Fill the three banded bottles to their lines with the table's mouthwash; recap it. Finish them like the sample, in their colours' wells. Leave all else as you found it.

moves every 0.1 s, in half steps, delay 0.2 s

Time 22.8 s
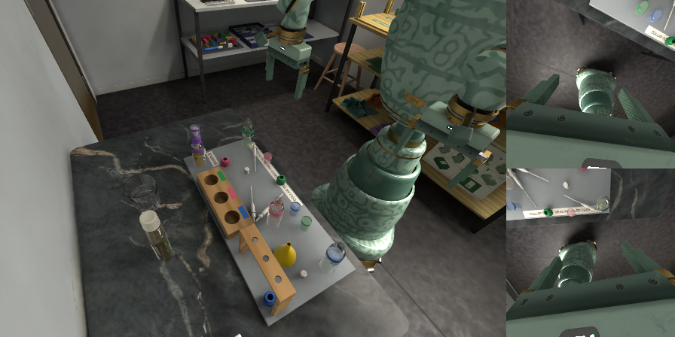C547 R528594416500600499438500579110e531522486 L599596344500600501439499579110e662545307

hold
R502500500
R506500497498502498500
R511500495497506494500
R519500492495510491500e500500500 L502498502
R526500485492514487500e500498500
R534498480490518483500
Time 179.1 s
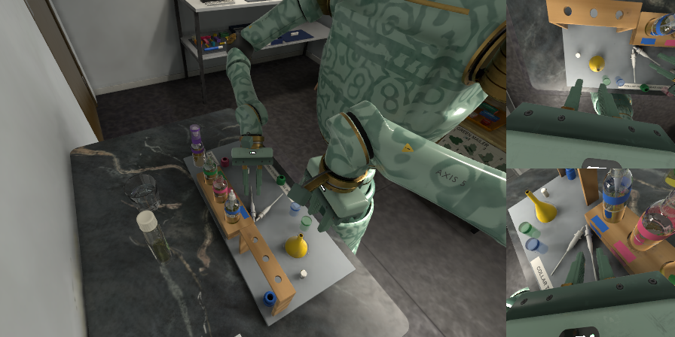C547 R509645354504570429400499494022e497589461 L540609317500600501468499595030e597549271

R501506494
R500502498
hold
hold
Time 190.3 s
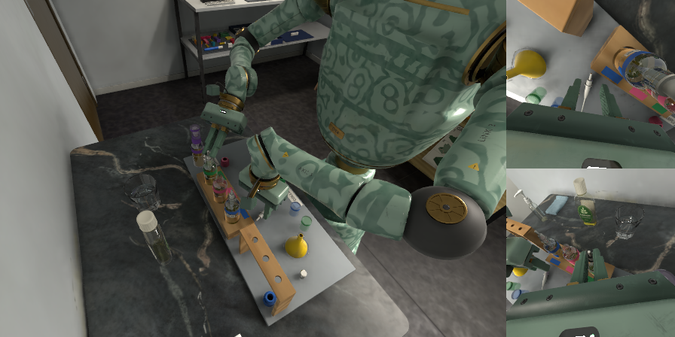C547 R478617367463556426410500544011e502589481 L514641342500600501423500564036e565569293

L504538500
L504540500
L502530500
L500518500
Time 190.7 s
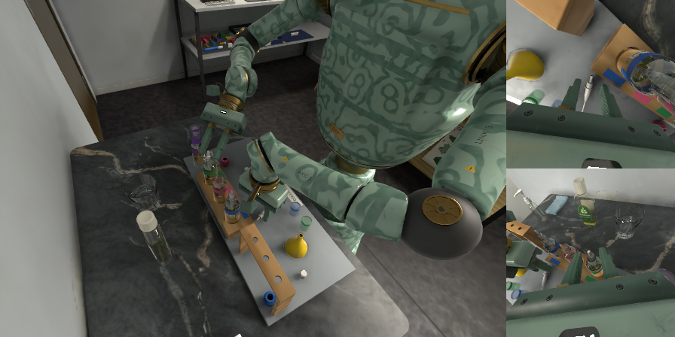C547 R478617367464556426410500544032e502589481 L515646342500600501423500564036e566572294

L500508502
L500502500
hold
L500500500500500500472
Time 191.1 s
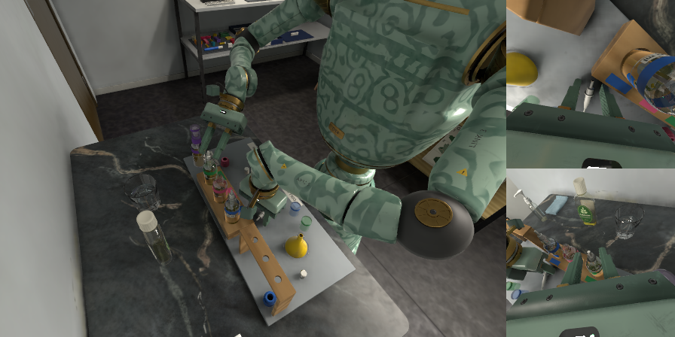C547 R478617367464556426410500544032e502589481 L515650342500600501423500564036e566574295

hold
hold
hold
R502496500 L502494500
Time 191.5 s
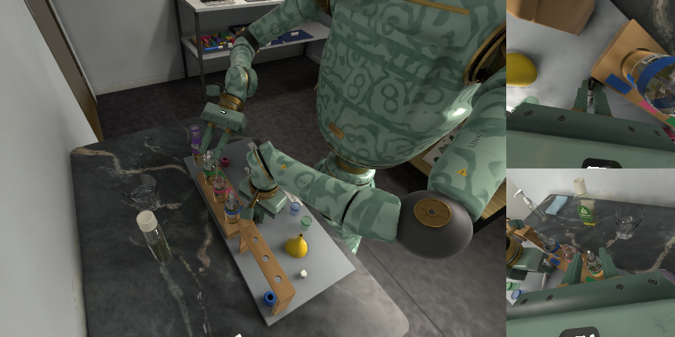C547 R478617367464556426410500544032e502589481 L514650342500600501423500564011e566574295

R502476502 L502476500500500502500
R503456508 L500456498499502506500
R505458526502508500500 L496448498494508517500
R509472541502518500500 L494450499489510525500
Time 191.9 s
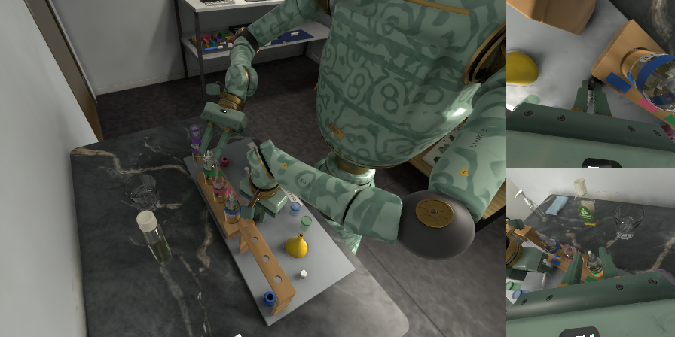C547 R478614368463556426410500544032e501587481 L515647342499600501424499564011e567572293

R512486551504526500500 L490450499486512532500
R510498553502532500500e522514518 L488450499484512534500
R510506553500534500500 L484450502484512532500
R508512551500534502500 L482452504484512532500
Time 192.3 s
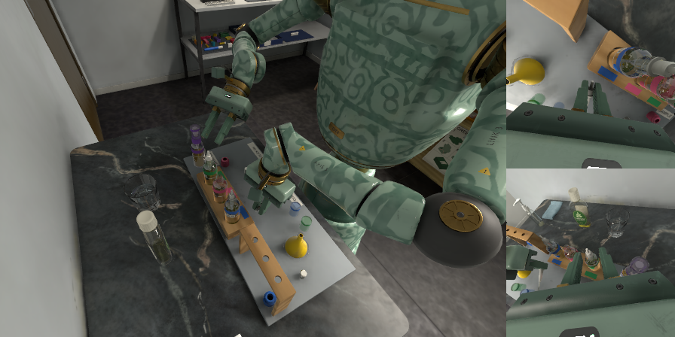C547 R480609377453558433418500557032e504588486 L513636342479597493430490571011e569568289

R507520545498532502500 L479452506482512532500
R506524536496528504500 L477452507482510532500
R504516520498518502500 L475454509482510532500
L473456511480510533500
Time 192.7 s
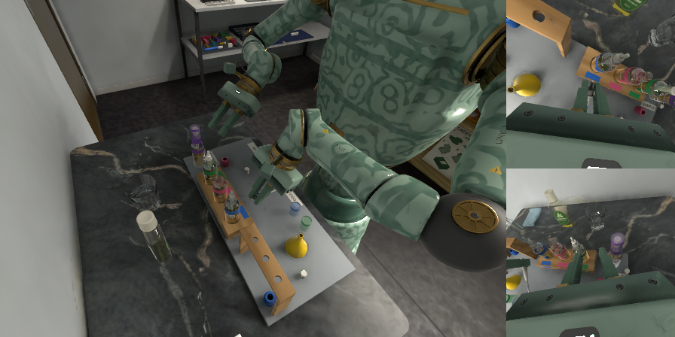C547 R482612387438556445433500575032e512594489 L509625343455588485440483578011e569566288

R500500502 L471456511479510531500
L469456514479510531500
L469454514479508531500e480498518
L472454515477508531500e478498519
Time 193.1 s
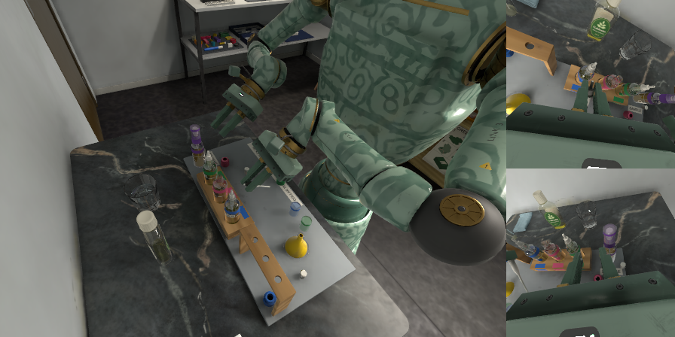C547 R482614389435555448437500578032e513595489 L503616345435572477450482585011e566566291

L471456513477508531500e480502520
L471456513477506531500e480504520
L471454513477506531500e480502522
L472452515475506531500e480500522
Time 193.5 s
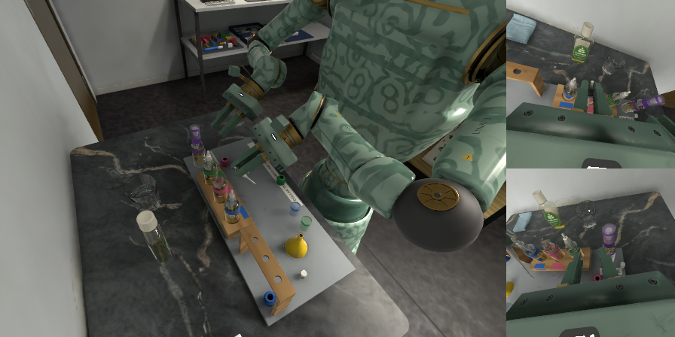C547 R482614389435556448437500578032e513595489 L496606348419551472459485590011e561566295

L474454515475504531500e479500525
L476454515475502529500e479498525
L476454515477502529500e478496523
L478458515479502527500
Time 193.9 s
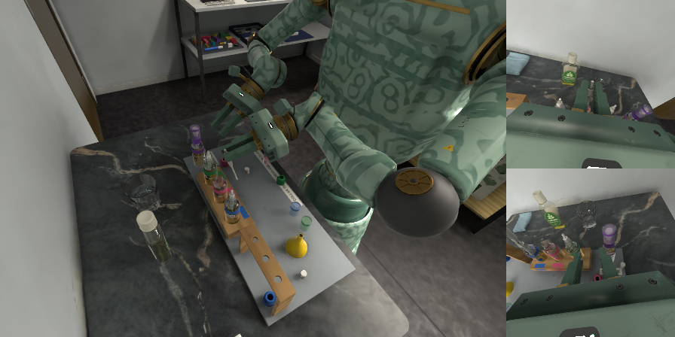C547 R482614389435556448437500578032e513594489 L490596351409526468465493593011e557566301

L487474510486502516500
hold
hold
hold
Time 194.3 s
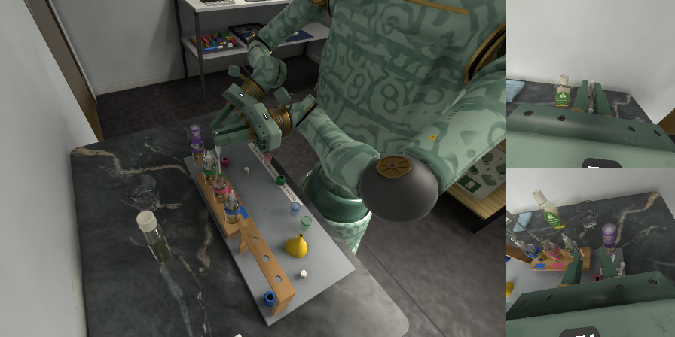C547 R482614389435556448437500578032e513595489 L486589353406507467467500594011e554566303

hold
L500508500
L500516498502500500500
L502526500
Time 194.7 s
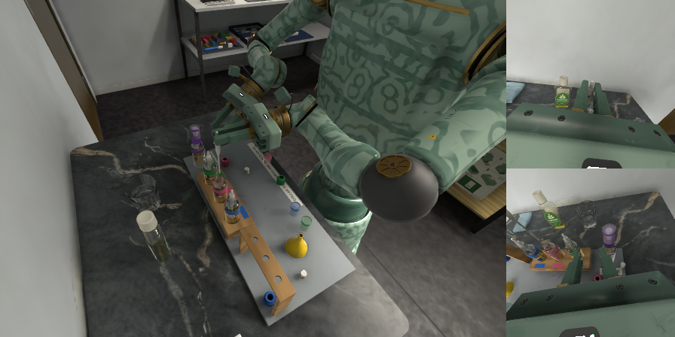C547 R482614389435555448437500578032e513595489 L486589353406507467467500594011e554566304

L502536500
L500550500e513536509
L500560500
L502564500e517544512
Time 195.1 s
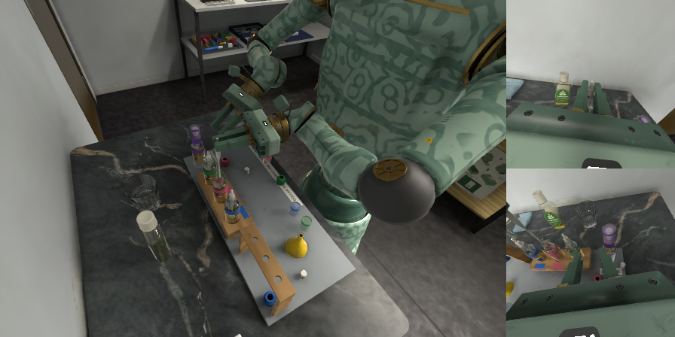C547 R482614389435556448437500578032e513594489 L486596353406508467467499594011e556571305

L502564502e516542512
L502562500
L502554500
L500540500e511526511
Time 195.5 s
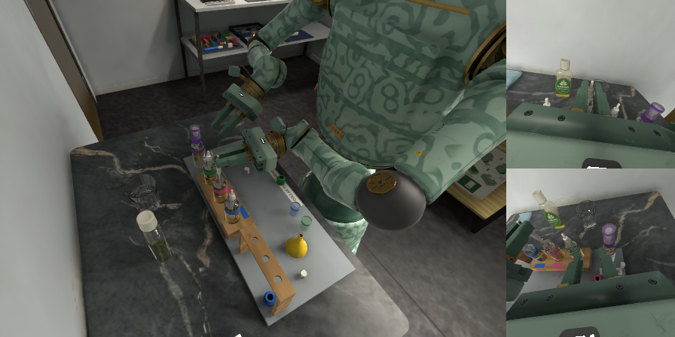C547 R482614389435556448437500578032e513595489 L486610353406508467467499594011e559580308

L502526502e513522507
L502510500
hold
hold
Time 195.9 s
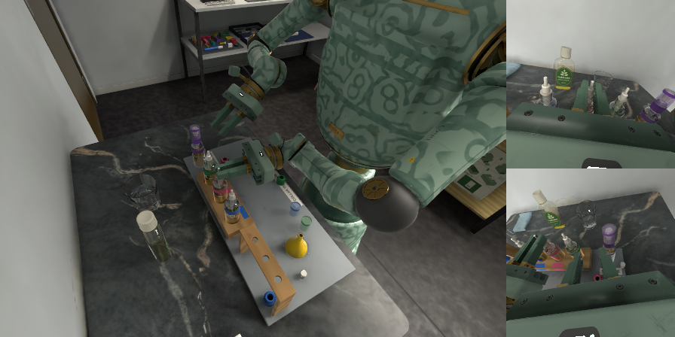C547 R482614389435555448437500578032e513595489 L486618353406508467467499594011e561584309

hold
L500500500500500500521
hold
hold
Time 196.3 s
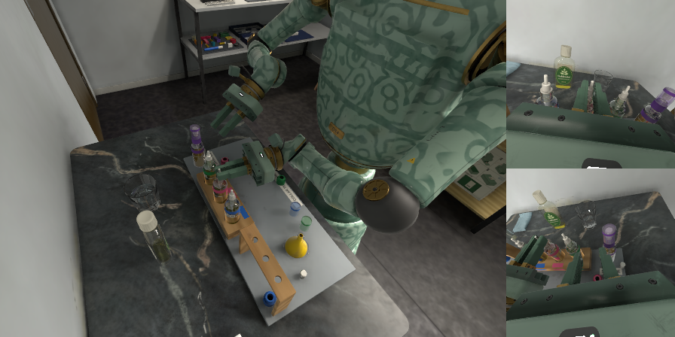C547 R482614389435556448437500578032e513595489 L486618353406508467467499594016e561584309

hold
L504486502
L509464505
L517464510502500496513
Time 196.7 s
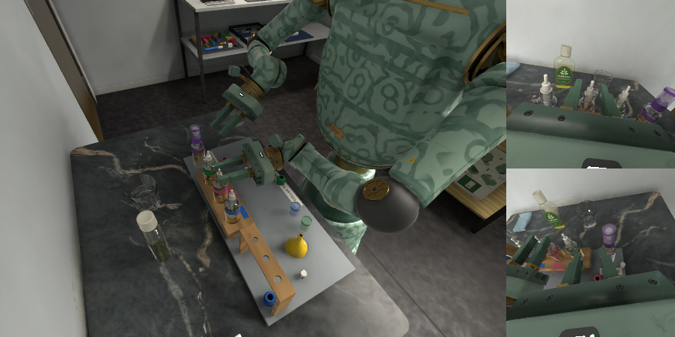C547 R482614389435556448437500578032e513595489 L486618353406508467467499594032e561583309

L528488515506500485500
L536512518509500477500e509506495
L536522518511500471500e508506497
L534528516512500466500e510508497
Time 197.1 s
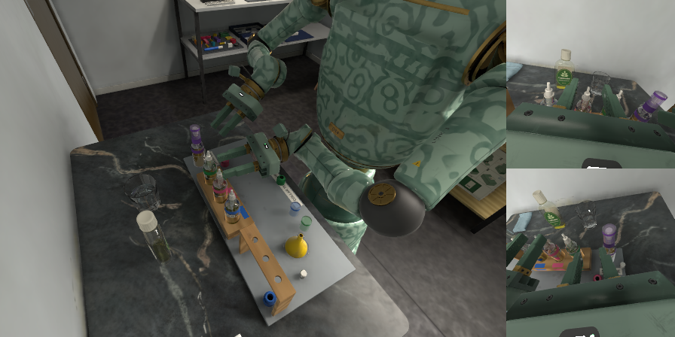C547 R482614389435555448437500578032e513595489 L491613356407516468467498594045e563584307

L534528516512500464500e510510499
L534528516512500464500e510510501
L534528518512500464500e508510501
L536526518512500464500e508510503
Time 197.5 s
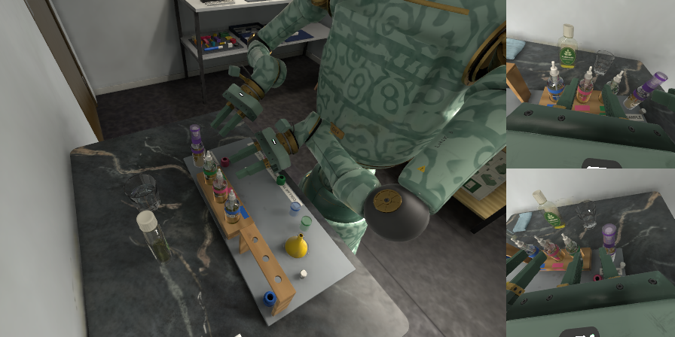C547 R482614389435555448437500578032e513595489 L498619359414541470467499594045e565586306

L536526518512500464500e506510503
L536526518514500464500e506510503
L536526518514500464500e504510504
L536526518512500464500e503508506
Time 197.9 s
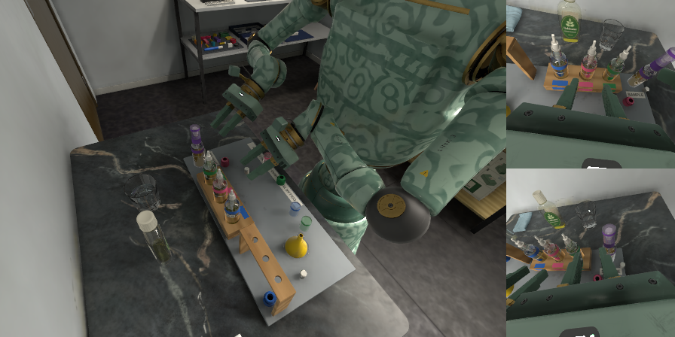C547 R482614389435556448437500578032e513595489 L506625363428565475467499594045e567588307

L539524520512500466500e501506506
L538524518512500466500
L538524518514502464500
L539524520514502464500
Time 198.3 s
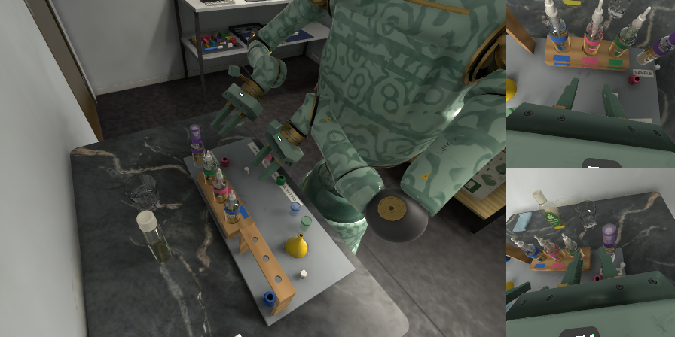C547 R482614389435555448437500578032e513595489 L514630367447583482467499594045e567589308

L539522520512500464500
L540522520512500464500
L540522518514500464500
L540520518514500464500
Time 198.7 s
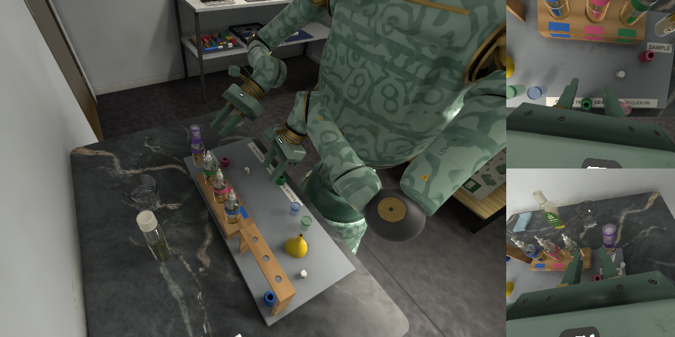C547 R482614389435555448437500578032e513595489 L522635371471595491468499595045e567590310

L538518518512502466500
L528514515509502475500
L515506508505500487500
hold
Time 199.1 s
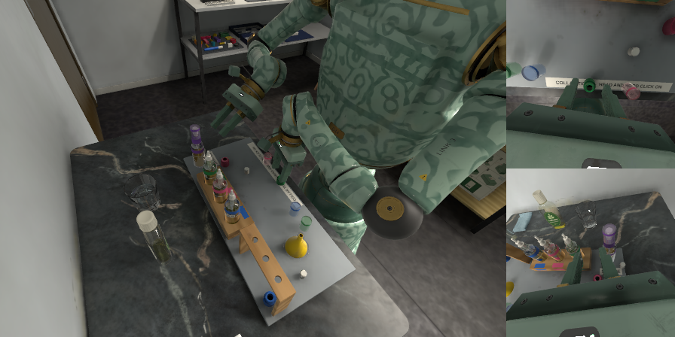C547 R482614389435556448437500578032e513595489 L531640375496600500468499595045e566590310

hold
hold
L500520500
L502538500
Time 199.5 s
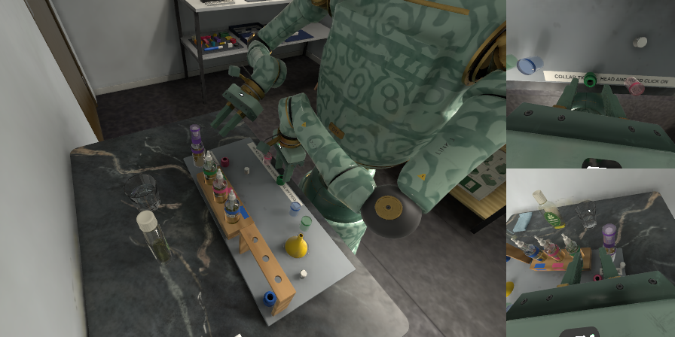C547 R482614389435555448437500578032e513595489 L532640375500600501468499595045e566590311

L502540500
L502530500
L502520500
L500508500
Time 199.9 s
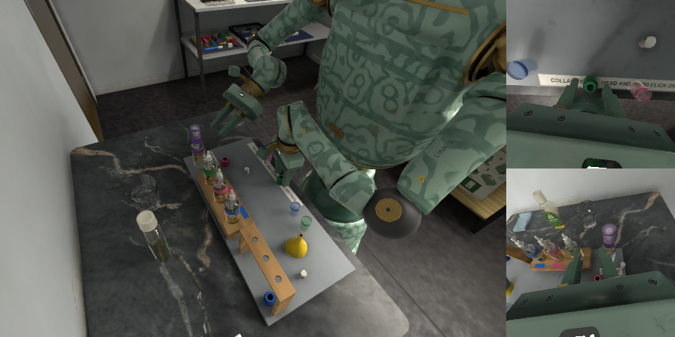C547 R482614389435556448437500578032e513595489 L532647375500600501468499595045e569594312

L500502500
hold
hold
L500500500500500500473
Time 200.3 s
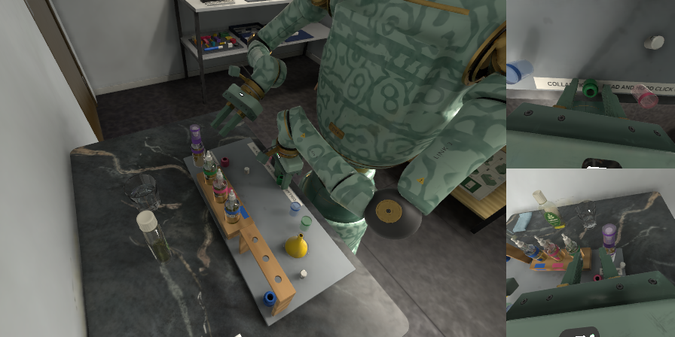C547 R482614389435555448437500578032e513595489 L532649375499600501468499595045e570595312

hold
hold
hold
L500494500
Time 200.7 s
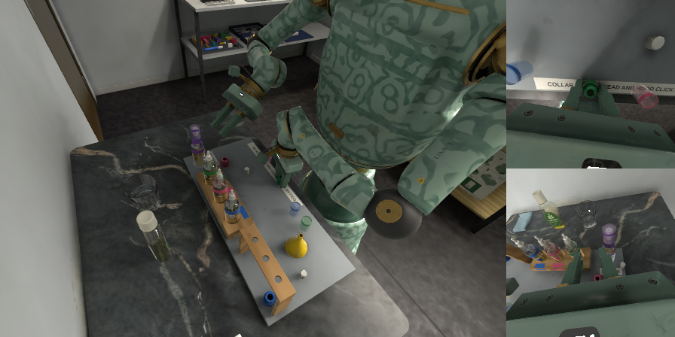C547 R482614389435556448437500578032e513595489 L532649375500600501468499595026e570595312

L498472500500500500492
L494448499500496500500
L484426498500484500500
L475410497500474498500
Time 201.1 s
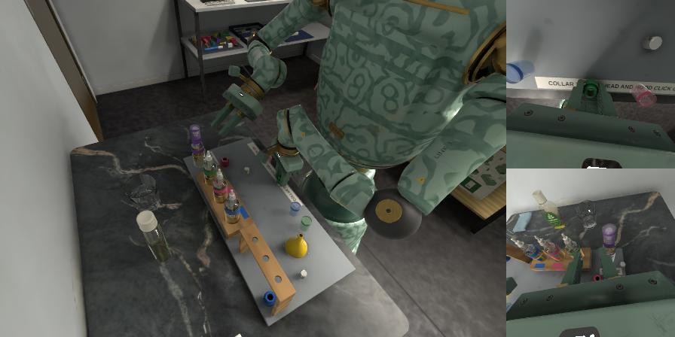C547 R482614389435555448437500578032e513595489 L531645375499600501468499595026e568592311

L470404497500470498500
L465406496500468500500e453430493
L453412495500468500500e458432499
R502502496500500502522 L441422493500470500500e458434505
